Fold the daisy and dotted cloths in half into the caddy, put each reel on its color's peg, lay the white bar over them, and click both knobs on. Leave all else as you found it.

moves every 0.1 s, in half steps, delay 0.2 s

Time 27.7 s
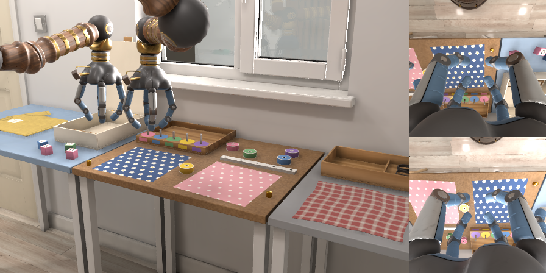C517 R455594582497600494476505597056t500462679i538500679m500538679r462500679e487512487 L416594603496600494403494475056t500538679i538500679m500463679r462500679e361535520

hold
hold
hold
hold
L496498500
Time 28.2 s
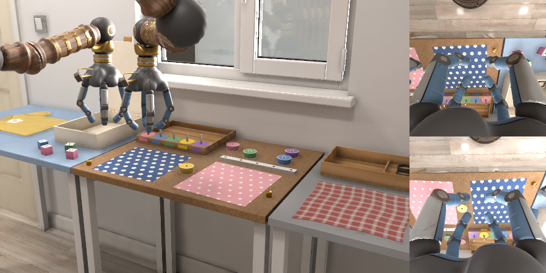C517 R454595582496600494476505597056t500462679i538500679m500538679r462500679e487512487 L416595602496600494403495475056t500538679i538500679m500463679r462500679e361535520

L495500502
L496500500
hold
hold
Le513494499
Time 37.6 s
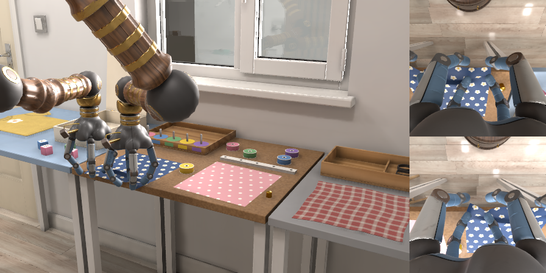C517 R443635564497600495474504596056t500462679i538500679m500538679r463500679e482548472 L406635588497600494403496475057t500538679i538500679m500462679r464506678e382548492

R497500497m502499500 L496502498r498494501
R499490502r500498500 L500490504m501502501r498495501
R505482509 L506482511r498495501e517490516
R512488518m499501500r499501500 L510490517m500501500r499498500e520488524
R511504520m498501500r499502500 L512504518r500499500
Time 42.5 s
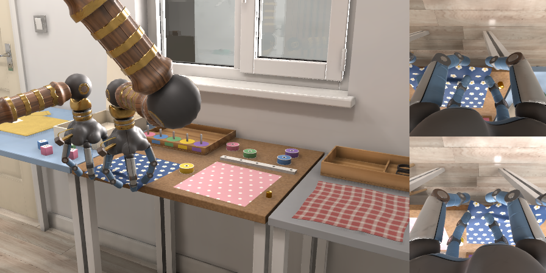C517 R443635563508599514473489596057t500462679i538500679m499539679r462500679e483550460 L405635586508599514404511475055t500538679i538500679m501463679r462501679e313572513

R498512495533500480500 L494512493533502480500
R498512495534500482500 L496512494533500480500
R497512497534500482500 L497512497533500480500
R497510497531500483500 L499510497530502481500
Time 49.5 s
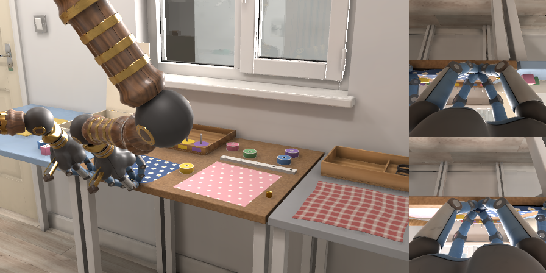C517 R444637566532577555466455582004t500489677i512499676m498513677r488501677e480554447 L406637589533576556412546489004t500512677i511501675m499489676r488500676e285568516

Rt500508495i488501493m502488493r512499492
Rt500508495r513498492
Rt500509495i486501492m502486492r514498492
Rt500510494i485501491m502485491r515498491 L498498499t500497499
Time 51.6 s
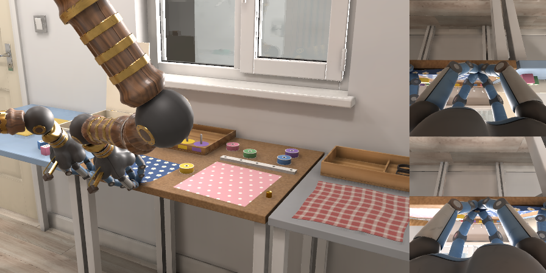C517 R443636565532577555466455583005t500489678i512499678m499514678r487501678e481553446 L405635587532577555411545488004t500512677i511501676m499489676r488500676e284568516

R480464465489500506500 L479460464489500506500t500496498i494499497m501508496r508500496e481494509
R480462465487500505500i498501499m501498499 L478458462489500506500t500494496i491499495m501510494r510500494
R480462465487500505500t500502499r503499498 L478458462489500506500t500492496i489499494m501512493r512500493
R480462465488500508500 L475460463488500508500t500491495i487499493m501514492r514500492
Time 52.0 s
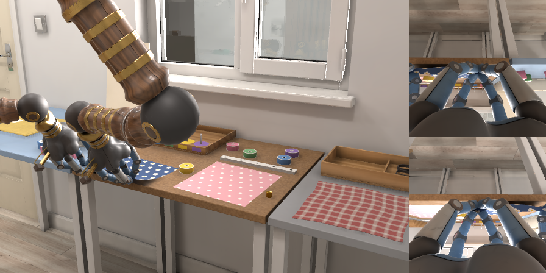C517 R439627557528583548468461586005t500489678i513500678m499514678r487501678e484551445 L400626579529583548410540485003t500512676i510501675m499489676r489500676e280567517

R480462465488502508500t500501499 L477460463488500508500t500490494i485499491m501516490r516500490
R482462466489502506500r502499499 L477458463488500508500t500489494i484499490m501517489r517501490
R483466469489500504500t500502499r503499499 L478462466490500507500m501518489
R486474476492500503500t500503498i496500498m501496498r504499498 L484470473491500505500
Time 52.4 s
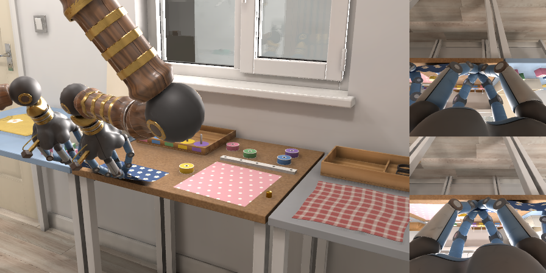C517 R435619550524588541470467589006t500488678i513500678m499514678r487501678e486550443 L395618571524588540408534482003t500511676i510501676m499489677r489499676e277566516

R491484485495500502500t500504498i495500497m501495497r506499497 L490480483494498504500
R494492493 L494492493t500490494i485499491m501516490r515501490
R499498497497500501500t500504498m501495497 Lt500495497i492499496m501510495r509501495
Ri494501497m501494497 Lt500498499i496499498m501506497r505501498
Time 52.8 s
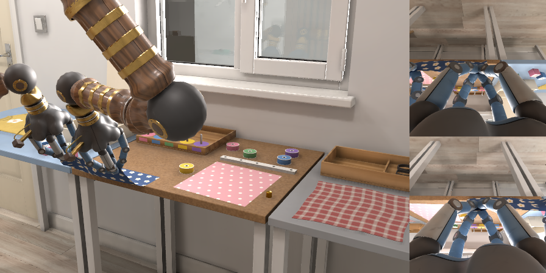C517 R433617547522590538470469590005t500489678i512499677m499513678r488501678e486549443 L393615568522590538407531480002t500511677i510501676m499489677r489499676e277566516

R498498499r506499497 L499498497
Rt500504498
Li496499498m501506497r505501497
hold
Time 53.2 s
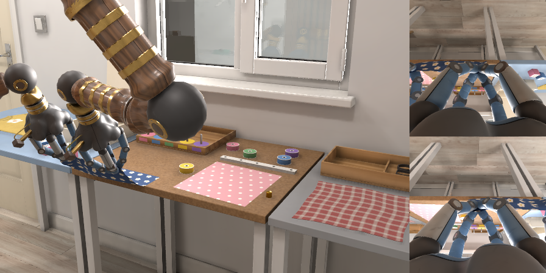C517 R433617547522590537470470591005t500489678i512499678m499513678r488502678e486549443 L393614568522590538407531480005t500512678i511501677m499488678r489499677e277566516

Ri495501498m501495498r505498497 Lm501505497
Li496499499r504501498
Ri496501498 Lt500497499
Rt500503499m501496498r504498498
Rt500502499i497501498m501497498r503498498
Ri498501499r503499499 Li497499498m501505497r504501498
Rm501498499r502499499 Lt500498499i498499499m501504498r503501499
Rt500502499i499501499m501499499
Lm501503499r502501499
Rt500501499r502499499 Lt500498499
Rt500502499 Lm500504498
Rt500503499i497500499m501497499r503499498 Lr503501499
Rt500504498i495500498m501495498r506499497
Rt500504498i494500498
Ri495501498r505498498
Rt500503498i497501498m501497498r503498498
Rt500502499i498501499m501497499r502498499 Li498500499
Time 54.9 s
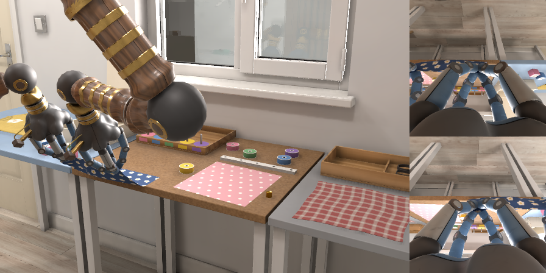C517 R433616547522590537470470591005t500489679i512499678m499514678r488502678e486549443 L393614568522590538407531480006t500513678i512500678m500487678r488499678e277566516

Rm501498499 Lm500503499r502501499
Rt500502499i498501499 Lt500498499
Rt500502499i498500499r502499499 Li499499499
Ri499500499m501499499
Rr501499500 Lm500502499r501500500
Rt500501500i499501500 Lt500499500i499500500
Rm500499500
Rt500501499
R500500500 L501498503
R505498509495500502500t500502499 L508496512494502504500
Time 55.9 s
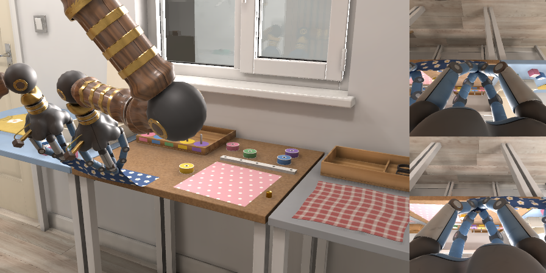C517 R433616547522590537470470591007t500488679i513500679m500514679r487501679e486549443 L393614568522590538407531480007t500513679i513500678m500487679r488499679e277566516

R513496521489500506500 L515496526488500508500
R521496536483502510500 L526496544482500512500e592524499
R529496543479502513500 L532494556476500514500r501500499e619526507
R526500544476500514500 L531496553476500514500e625520505
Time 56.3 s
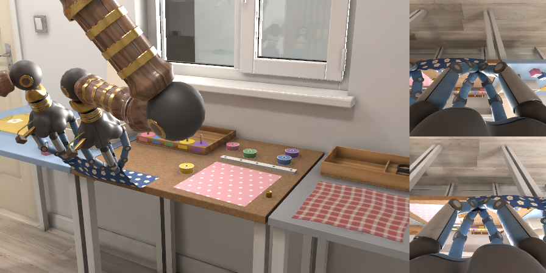C517 R436616551518594530472476593007t500488679i513500679m500514679r487501679e485550447 L396614573517594530405524478007t500513679i513500678m500487679r488500679e289569515

R525502542479500513500t500501499 L528502545479500513500e625512494
R522504538480500511500 L526506540479500513500
R521510536480500511500 L522512538479498513500
R521514536479500513500 L522518538482498512500e641486484
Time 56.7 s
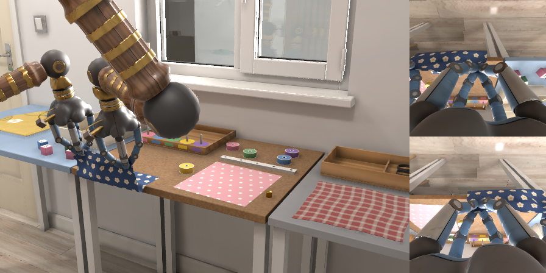C517 R441617559509598515474488596007t500488679i513500679m500514679r487501679e482551458 L402615583509599514404512476007t500513679i513500678m500487679r487500679e317572514

R523520537479500513500 L524526539481500513500e641476493
R524526539477500512500 L526532540481500513500e640466510
R523530541476500514500 L524532545478500514500
R523532541476500514500 L524534545478500514500
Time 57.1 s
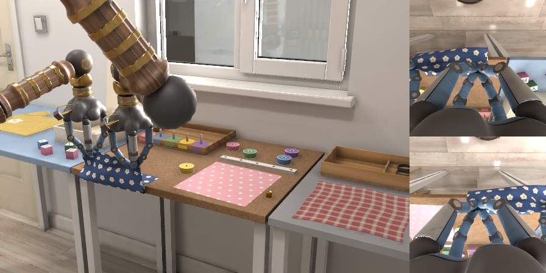C517 R446621567500600498474502597007t500488679i513500679m500514679r487501679e481549473 L407620590500600497403499475007t500513679i513500678m500487679r487500679e347567513

R524532539476500514500 L523534547480500515500
R521530538479500513500 L522534545480500515500
R512520527485500509500 L515526535486500511500
R505508513494500504500 L508514521493500506500
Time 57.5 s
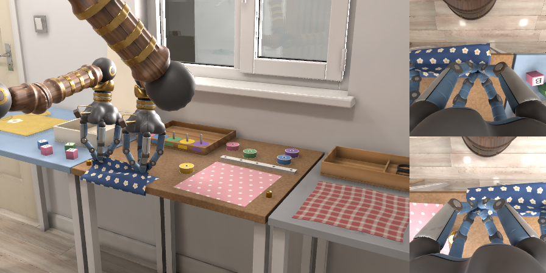C517 R452629576487596477473519594007t500488679i513500679m500514679r487501679e479543491 L414629600487596477404482477007t500513679i513500678m500487679r487500679e370556526

R503502503497500501500 L502506510497500503500
R502502501497502501500 L500502504
R501502503 L500502504
R501502503500500500500 L499502502500500500500
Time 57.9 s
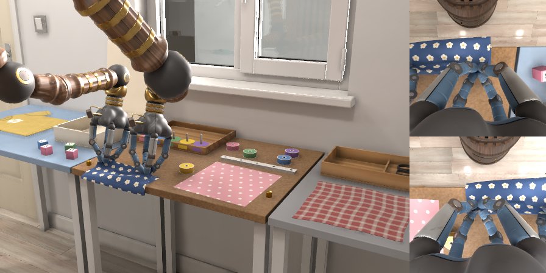C517 R453631578485595472472523593007t500488679i513500679m500514679r487501679e477540497 L415631603484595472405478478007t500513679i513500678m500487679r487500679e374551533

hold
hold
R498498499500500500500
L498498499
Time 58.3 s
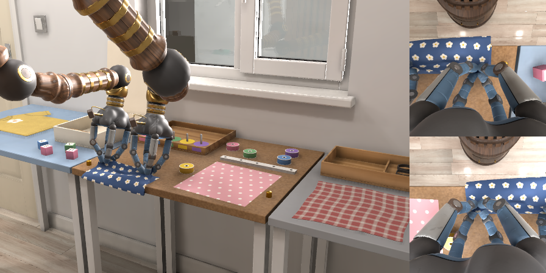C517 R453632579484595472472523593007t500488679i513500679m500514679r487501679e477540498 L415631604484595472405477478007t500513679i513500678m500487679r487500679e374551534

hold
hold
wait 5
R502498501 L501500503i499500500m500501500
R504500506503500499500t500497500i504500500m500503500r497499500 L503502508503500499500t500504500i504500500m500497500r496500500
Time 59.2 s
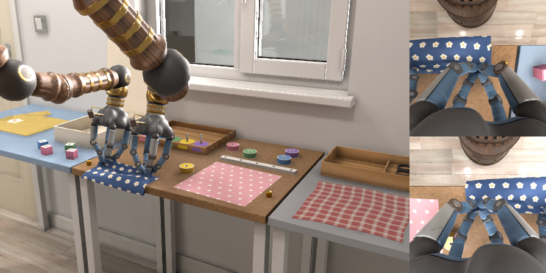C517 R453632579484595472472523593007t500488679i513500679m500514679r487501679e477540498 L416632604484595472405478478007t500513679i513500678m500487679r487500679e375551534

R508502512509500495500t500486501i514500501m500514501r486499501 L505500513511500494500t500514501i514500501m500486501r486500501
R509502515516500489500t500477500i522500500m500522500r478499500 L508502517517500490500t500523500i523500501m500478500r477500501
R511502520524500486500t500478500i521500500m500521500r478500500 L510504517524500486500t500520500i522500501m500478500r478500501
R513500525526500485500 L510502517526498485500
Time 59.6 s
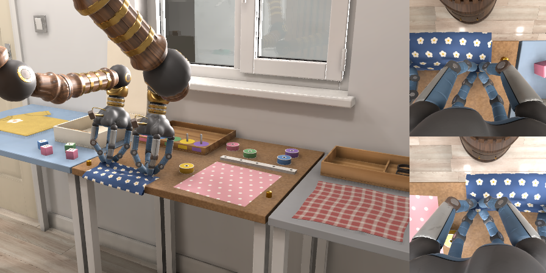C517 R455632582488597478473518595029t500476679i524500679m500524679r477500679e478541496 L417632607488597479404483477029t500525680i523500679m500477679r477500679e373552532

R509490519526500485500t500495500r493500500e512508473 L502490505524498485500
R500478509524500486500e515508465 L494478493522500486500
R485474480521500487500 L481474468521500487500
R468476453520500489500 L470478445520500489500
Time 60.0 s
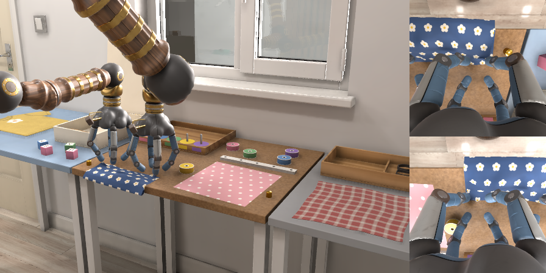C517 R458631587498600496474503597056t500462679i537500679m500538679r462500679e480543488 L419631609498600496403497474055t500537679i538500679m500462679r462500679e365559523

R462486442517500490500 L464488438517500490500
R464498443515500491500 L464500443515500491500
R467506446513500490500e492524433 L465508445513500490500
R471510452516500489500e495518437 L468512453513500490500
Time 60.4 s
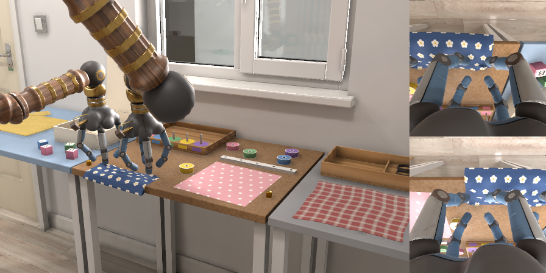C517 R450628575507599512474491596056t500462679i538500679m500538679r462500679e479551470 L412628597507599513404510475056t500537679i538500679m500462679r462500679e340569513

R474514456516500489500 L473514457516500489500
R477516459517500490500 L475516458518500488500
R479520462521500487500 L476524461521502487500
R481526468526500485500 L478530466524502485500
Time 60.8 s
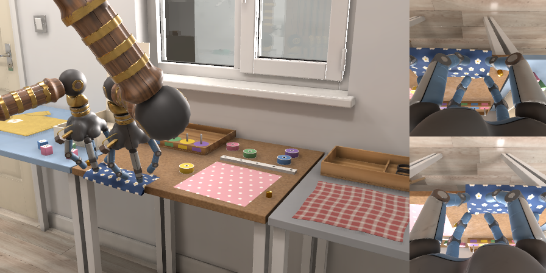C517 R446630567514596523473481594056t500462679i538500679m500538679r462500679e478555456 L407630589513596524405519476056t500537679i538500679m500462679r462500679e311572515

R486528478530500483500 L484530477528500482500
R492528488530500483500 L490528487528500482500
R496524494527498484500 L497524492527502484500
R498520495524498486500 L497522497526502485500
